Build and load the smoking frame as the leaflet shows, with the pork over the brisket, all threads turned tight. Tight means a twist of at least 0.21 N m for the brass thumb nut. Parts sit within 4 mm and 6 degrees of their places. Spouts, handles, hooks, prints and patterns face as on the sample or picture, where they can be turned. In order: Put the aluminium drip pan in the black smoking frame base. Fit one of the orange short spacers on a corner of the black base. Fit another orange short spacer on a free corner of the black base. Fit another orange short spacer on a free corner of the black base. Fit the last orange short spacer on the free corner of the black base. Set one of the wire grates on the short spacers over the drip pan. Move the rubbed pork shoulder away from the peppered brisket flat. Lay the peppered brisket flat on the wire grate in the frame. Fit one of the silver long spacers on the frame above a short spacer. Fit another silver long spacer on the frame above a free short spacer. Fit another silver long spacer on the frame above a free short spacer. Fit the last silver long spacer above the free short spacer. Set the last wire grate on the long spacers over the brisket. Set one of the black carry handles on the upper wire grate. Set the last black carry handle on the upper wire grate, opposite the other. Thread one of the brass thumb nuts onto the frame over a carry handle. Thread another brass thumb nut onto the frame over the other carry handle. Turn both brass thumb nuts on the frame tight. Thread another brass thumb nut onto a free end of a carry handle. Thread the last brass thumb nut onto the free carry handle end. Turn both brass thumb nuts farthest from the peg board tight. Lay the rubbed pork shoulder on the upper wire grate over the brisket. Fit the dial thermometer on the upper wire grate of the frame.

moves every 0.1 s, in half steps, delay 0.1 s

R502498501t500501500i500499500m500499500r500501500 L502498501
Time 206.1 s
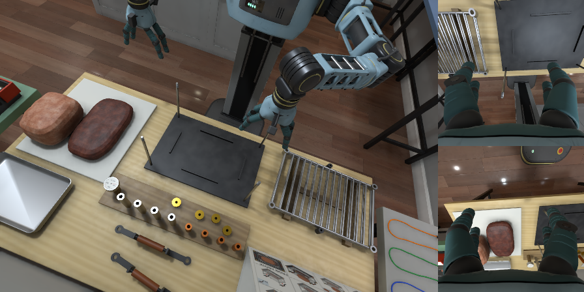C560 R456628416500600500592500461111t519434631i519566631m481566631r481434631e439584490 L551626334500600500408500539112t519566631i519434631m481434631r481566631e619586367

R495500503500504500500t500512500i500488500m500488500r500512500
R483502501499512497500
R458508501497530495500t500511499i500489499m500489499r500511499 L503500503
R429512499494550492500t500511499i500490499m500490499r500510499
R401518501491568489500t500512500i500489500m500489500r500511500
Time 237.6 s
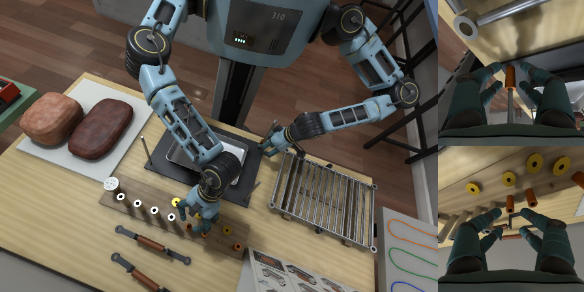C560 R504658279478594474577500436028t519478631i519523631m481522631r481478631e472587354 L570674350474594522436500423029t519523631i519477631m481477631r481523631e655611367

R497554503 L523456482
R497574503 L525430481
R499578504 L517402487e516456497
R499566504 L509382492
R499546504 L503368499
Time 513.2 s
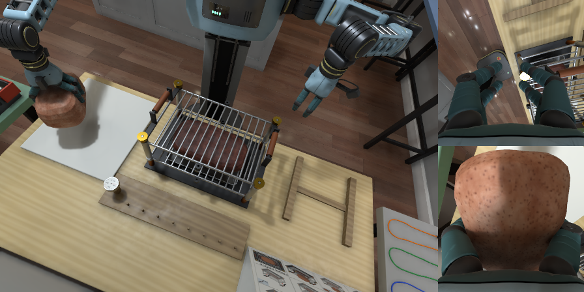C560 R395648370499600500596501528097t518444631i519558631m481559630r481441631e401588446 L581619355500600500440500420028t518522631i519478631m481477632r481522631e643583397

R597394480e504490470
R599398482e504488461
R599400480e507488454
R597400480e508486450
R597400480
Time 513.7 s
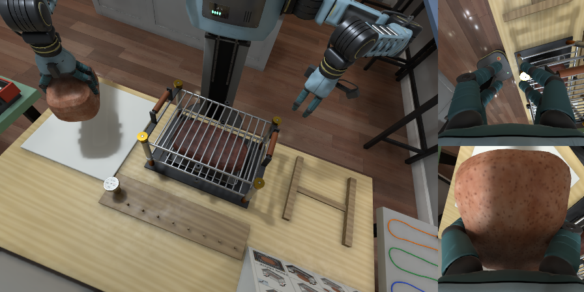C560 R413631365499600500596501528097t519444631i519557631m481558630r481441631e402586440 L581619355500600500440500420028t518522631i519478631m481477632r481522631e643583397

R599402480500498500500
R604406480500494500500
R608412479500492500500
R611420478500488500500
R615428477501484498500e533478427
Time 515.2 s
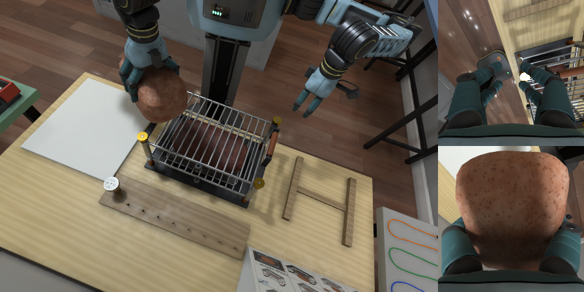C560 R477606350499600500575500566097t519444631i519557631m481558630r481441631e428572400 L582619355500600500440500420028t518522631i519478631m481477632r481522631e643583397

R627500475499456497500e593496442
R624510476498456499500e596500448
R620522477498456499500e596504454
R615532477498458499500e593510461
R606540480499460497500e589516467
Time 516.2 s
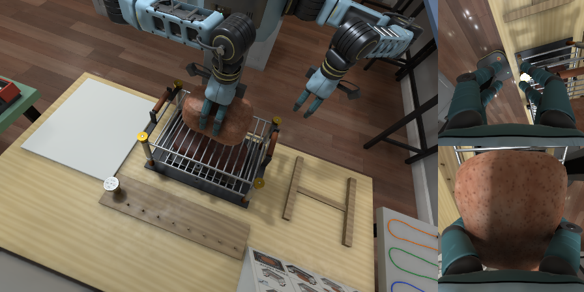C560 R516619340499600501536499593097t518444631i519557631m481558630r481441631e456576387 L582619354500600500440500420028t518522631i519478631m481477632r481522631e643583397

hold
hold
hold
hold
R496500505
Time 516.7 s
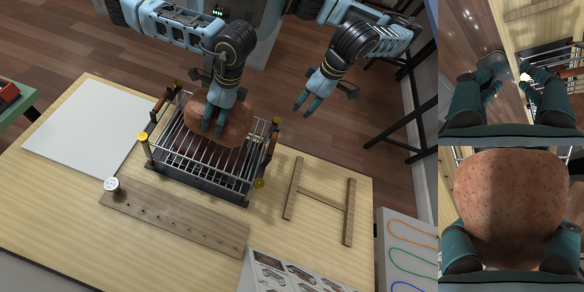C560 R517620340499600500535500594097t518444631i519557631m481558630r481441631e456576386 L582619355500600500440500420028t518522631i519478631m481477632r481522631e643583397

R496514505
R494532506499500497500e491514501
R496540507e489518503
R496538507e489520503
R496540507i500465501r500534502e496518499
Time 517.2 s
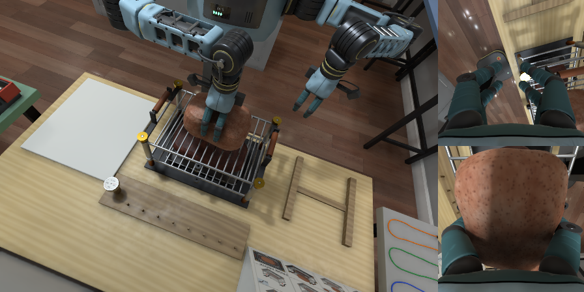C560 R516627340500600500535500594097t518444631i519557631m481558630r481441631e455580387 L582619355500600500440500420028t518522631i519478631m481477632r481522631e643583397

R498526506t500508502i500483503m500482503r500516503
R498512506t500480495i500515497m500515497r500485496
R498508506t500466484i500533484m500533484r500468484
Rt500471483i500530482m500530482r500471482
R497504501t500480484i500524482m500523482r500479483
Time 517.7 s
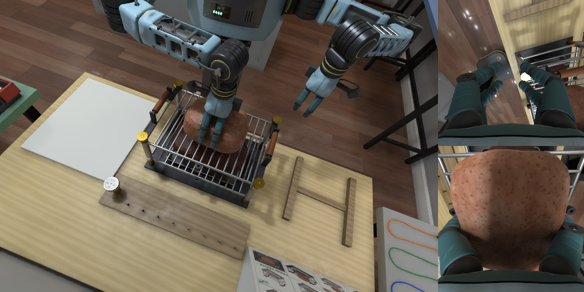C560 R516631341501600499535501594111t518410617i519587619m481587619r481412618e454581387 L582619355500600500440500420028t518522631i519478631m481477632r481522631e643583397

Rt500492493i500511491m500510491r500489490
Rt500500499i500502498m500502498r500498498
Rt500503503i500497503m500498502r500503503
hold
hold
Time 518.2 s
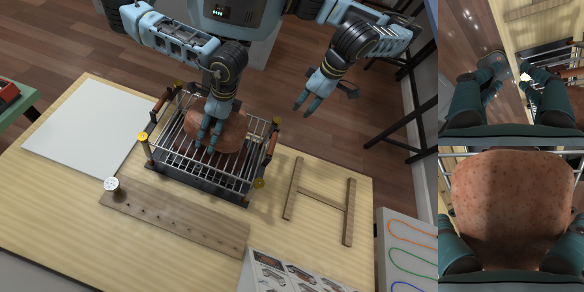C560 R516631341501600500535500594111t518405613i519595612m481595612r481404612e454581387 L582619355500600500440500420028t518522631i519478631m481477632r481522631e643583397

hold
hold
R497498503
R494498504
hold
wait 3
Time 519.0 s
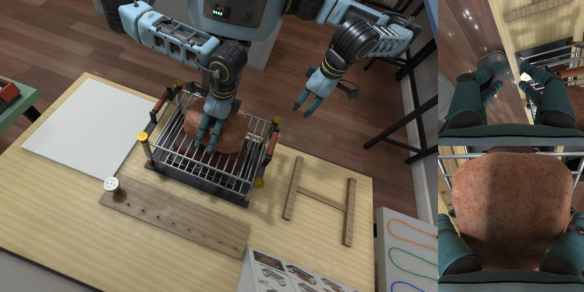C560 R516631341501600500535500594111t518405613i519595613m481595612r481405612e454581387 L582619355500600500440500420028t518522631i519478631m481477632r481522631e643583397

R499480504
R499460504
R499428502
R497402501501500503500
R497380503504500512500
R494372506509500524500e564416504
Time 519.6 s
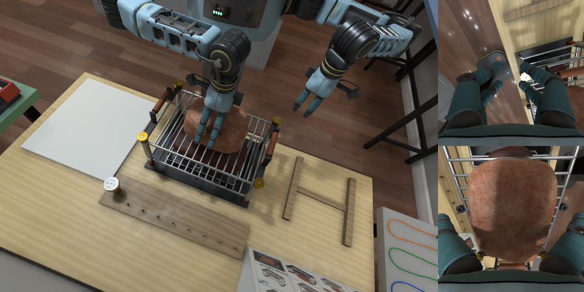C560 R516621341500600500535500594111t518405613i519595613m481595612r481405612e456576387 L582619355500600500440500420028t518522631i519478631m481477632r481522631e643583397

R493368508515498539500e602396511
R491374508519500551500e633394523
R491392508518500548500e635408532
R493418508513500538500e615430534
R494448506e575454527
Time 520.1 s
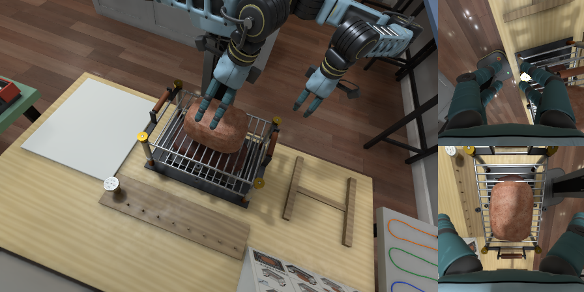C560 R514597342473596511535499594111t518405613i519595613m481595612r481405612e476557391 L582619355500600500440500420028t518522631i519478631m481477632r481522631e643583397

R494472504503500511500
hold
hold
hold
hold
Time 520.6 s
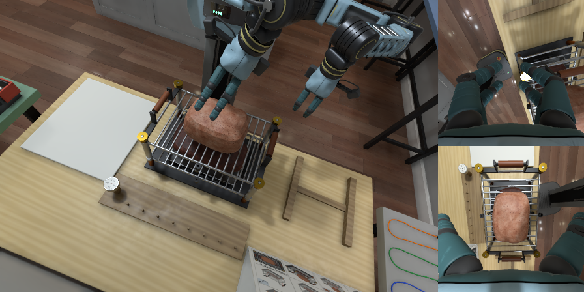C560 R513593342468594512535499594111t518405613i519595613m481595612r481405612e482554393 L582619355500600500440500420028t518522631i519478631m481477632r481522631e643583397

hold
hold
R496500505
hold
hold
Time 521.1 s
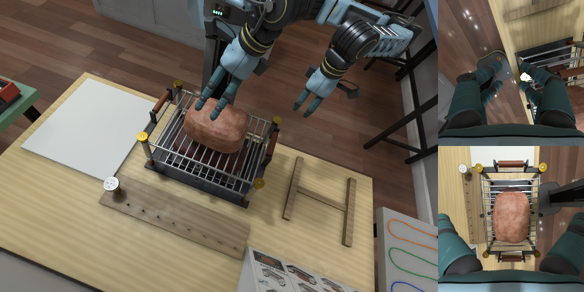C560 R513593342468594512535500594111t518405613i519595613m481595612r481405612e481554393 L582619355500600500440500420028t518522631i519478631m481477632r481522631e643583397

hold
R499512504497500495500
R499526502496502488500
R502552501491502476500
R504576499486504466500
R506594500482504458500e397522487
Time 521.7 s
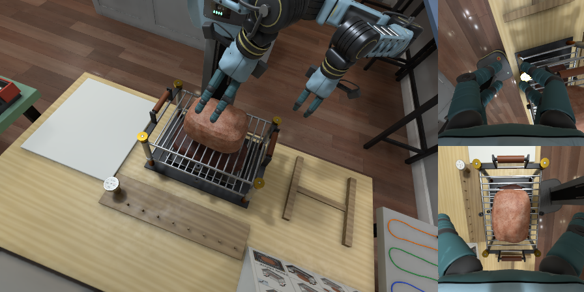C560 R514598342474596510535500594111t518405613i519595613m481595612r481405612e473555391 L582619355500600500440500420028t518522631i519478631m481477632r481522631e643583397

R508602501483504456500e398530491
R508602503485504463500e416536493
R508600503491502472500e439540492
R505596504493502483500
R501592503497500491500
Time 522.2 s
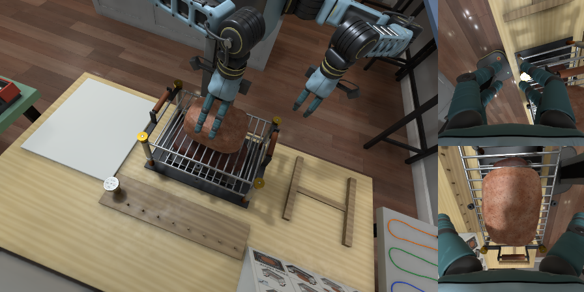C560 R516617341497600501538500593111t518405613i519595613m481595612r481405612e458561390 L582619355500600500440500420028t518522631i519478631m481477632r481522631e643583397

R499584502497500495500
R499574504
R497556503
R497538503t500506504i500494504m500494504r500506504
hold
